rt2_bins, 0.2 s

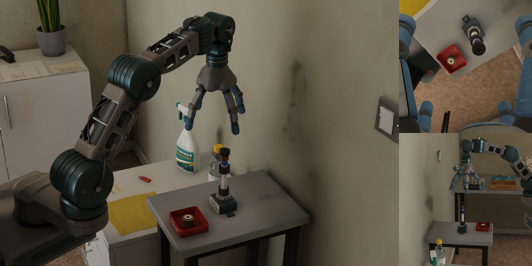R 537 -161 306, 0 0 -100, -18 -98 0, 160, tips 0 -91 158, 91 0 158, 0 91 158, -91 0 158. Base. Camera -509 -1151 1028, 62 63 -47, 71 -70 1

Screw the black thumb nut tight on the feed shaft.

0 127 130 131 128 128 128 0 128 127 127 128 128 128 128 128 128 128 128 128 128 128 128
